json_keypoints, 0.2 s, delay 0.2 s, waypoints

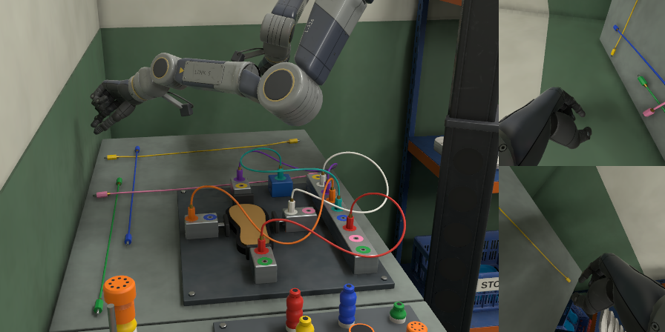R 372 -81 186, -18 -27 -95, 65 -75 9, 11, tips 15 29 124, 15 66 125, 7 44 74, -9 40 66, -21 39 59. L 665 286 178, 57 48 -66, -71 70 -10, 12, tips 15 -28 124, 15 -66 126, 7 -44 74, -10 -40 66, -21 -39 59. Base. Camera -140 1314 593, 36 -85 -38, -92 -39 0
{"right": {"points": [393.6, -48.9, 299.1, 362.2, -69.9, 184.1, 382.3, -93.1, 187.0], "thumb": [15.0, 28.7, 124.3], "index": [15.4, 65.5, 125.2], "middle": [6.7, 43.5, 74.0], "ring": [-9.5, 40.1, 66.3], "little": [-20.8, 39.1, 59.5]}, "left": {"points": [596.6, 227.7, 257.9, 653.9, 296.6, 176.5, 676.2, 274.6, 179.6], "thumb": [14.8, -28.2, 124.1], "index": [15.1, -65.6, 125.8], "middle": [6.6, -43.8, 73.9], "ring": [-10.2, -40.4, 65.8], "little": [-21.2, -39.2, 59.2]}, "base": [0.0, 0.0, 0.000]}

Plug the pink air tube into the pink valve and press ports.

{"right": {"points": [324.3, 9.4, 265.5, 281.5, -17.9, 155.6, 300.8, -42.3, 158.6], "thumb": [14.9, 28.8, 124.3], "index": [15.4, 66.1, 125.0], "middle": [6.6, 43.6, 74.2], "ring": [-9.5, 40.2, 66.3], "little": [-20.6, 39.0, 59.5]}, "left": {"points": [595.5, 228.1, 233.2, 652.9, 296.8, 151.6, 675.9, 274.0, 155.1], "thumb": [14.8, -28.0, 124.1], "index": [14.9, -65.8, 125.3], "middle": [6.5, -43.8, 74.0], "ring": [-10.4, -40.6, 65.2], "little": [-21.5, -39.3, 58.9]}, "base": [0.0, -0.1, 0.000]}
